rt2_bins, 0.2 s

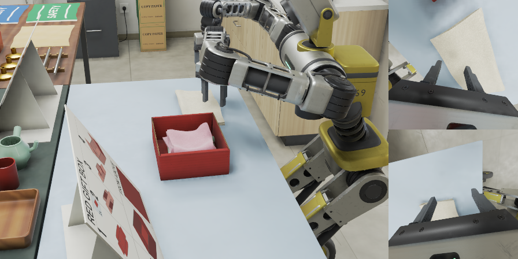R 308 -321 80, -1 0 -100, -99 -10 1, 84. L 317 -103 53, 0 0 -100, 79 -61 0, 54. Base. Camera 467 1355 739, -5 -88 -48, -100 6 -1

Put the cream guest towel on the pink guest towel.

0 130 118 132 128 128 128 49 135 121 128 128 128 101 129 128 128 128
